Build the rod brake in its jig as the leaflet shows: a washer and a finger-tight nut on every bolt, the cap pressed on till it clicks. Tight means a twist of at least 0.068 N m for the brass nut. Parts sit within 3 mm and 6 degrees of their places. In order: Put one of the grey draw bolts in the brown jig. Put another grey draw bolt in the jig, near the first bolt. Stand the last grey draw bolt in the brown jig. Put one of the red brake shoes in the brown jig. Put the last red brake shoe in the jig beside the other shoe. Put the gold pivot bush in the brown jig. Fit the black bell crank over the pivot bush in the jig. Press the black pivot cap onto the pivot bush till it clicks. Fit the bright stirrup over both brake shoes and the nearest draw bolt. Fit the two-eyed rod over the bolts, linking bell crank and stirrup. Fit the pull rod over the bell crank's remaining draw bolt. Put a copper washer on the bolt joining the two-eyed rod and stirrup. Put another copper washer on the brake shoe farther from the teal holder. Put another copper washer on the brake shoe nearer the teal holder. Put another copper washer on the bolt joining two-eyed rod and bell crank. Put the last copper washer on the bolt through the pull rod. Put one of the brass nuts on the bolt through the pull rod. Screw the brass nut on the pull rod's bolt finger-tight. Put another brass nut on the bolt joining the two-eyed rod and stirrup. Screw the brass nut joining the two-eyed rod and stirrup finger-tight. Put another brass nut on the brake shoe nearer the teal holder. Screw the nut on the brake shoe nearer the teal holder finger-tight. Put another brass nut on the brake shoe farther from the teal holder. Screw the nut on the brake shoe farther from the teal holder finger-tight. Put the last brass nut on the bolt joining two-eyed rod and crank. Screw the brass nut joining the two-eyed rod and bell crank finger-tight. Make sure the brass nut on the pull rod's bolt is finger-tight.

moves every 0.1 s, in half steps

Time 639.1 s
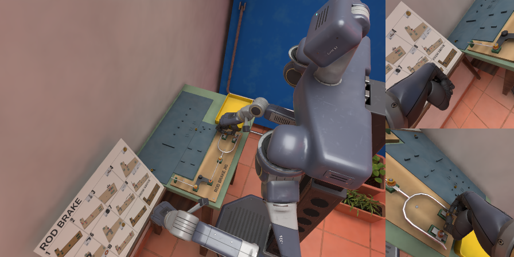C550 R537746449497600502405496530003t518534606i519558608m506544569r490542562l479541556e631701403 L476735339500600500566500425000t521456580i518453624m506456574r490460566l478461560e560691283

Rt498499500i501503500
Rt494500500i505501500
Rt490501500i508498500
Rt491502500i508496500
Rt495503500i504495500
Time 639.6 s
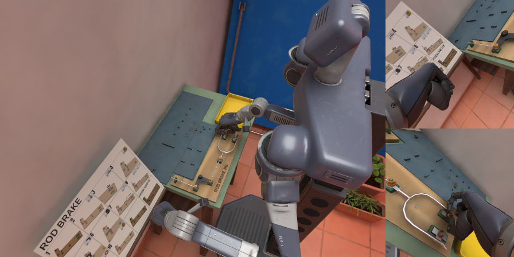C550 R537746449497600502405496530003t509534605i526559608m506544569r490542562l479541556e631701403 L476735339500600500566500425000t521456580i518453624m506456574r490460566l478461560e560691283

Rt501505500i499494499
Rt505507499i496493498
Rt506505499i496494498
hold
Rt505504498i497496498
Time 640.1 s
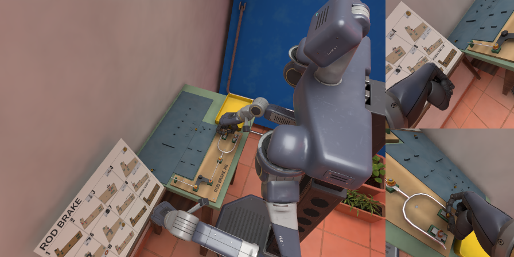C550 R537746450496600502405496530000t510537607i525554608m506544569r490542562l479541556e631701403 L477735339500600500566500425000t521456580i518453624m506456574r490460566l478461560e560691283

Rt505504498i497497498
Rt505504497i496497497
Rt506504497
Rt506504497i497496497
Rt506505498
